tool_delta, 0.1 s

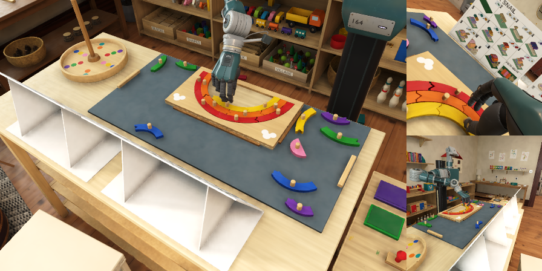R 47 702 831, 1 100 -7, -41 -6 -91, 21, tips 15 29 125, 24 65 125, 6 65 125, -9 41 65, -22 39 59. Base. Camera 780, -4 73 68, 100 6 0

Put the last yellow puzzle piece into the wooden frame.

R549504498501499511501t500500500i500500500m500501500r500499501l501500501 B500500500
